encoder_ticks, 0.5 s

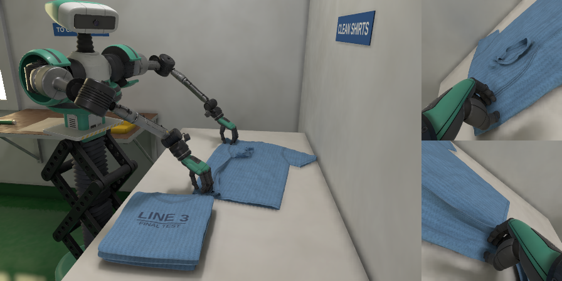R joints 90 17 -124 88 39 -50 98, 527 -12 20, 2 0 -100, 100 8 3, 21, tips 15 29 124, 21 64 125, 4 65 125, -12 65 122, -28 67 109. L joints 81 86 -115 87 80 -16 15, 437 531 19, 1 0 -100, -100 -8 -1, 21, tips 15 -29 124, 21 -64 125, 4 -64 125, -13 -65 122, -28 -68 109. Torso joints 312. Base. Camera 995 -1013 589, -37 87 -32, 92 39 0
3072,2245,641,3052,2489,1476,3168,21,15,29,124,21,64,125,4,65,125,-12,65,122,-28,67,109,2967,3030,742,3039,2956,1870,2219,21,15,-29,124,21,-64,125,4,-64,125,-13,-65,122,-28,-68,109,312,0,0,2048

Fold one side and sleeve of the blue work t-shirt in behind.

3069,2246,641,3056,2483,1473,3173,21,15,29,125,21,64,125,4,65,125,-12,65,122,-28,67,109,2965,3028,740,3035,2964,1873,2213,21,15,-29,125,21,-64,126,4,-64,125,-13,-66,122,-28,-68,109,312,0,0,2048
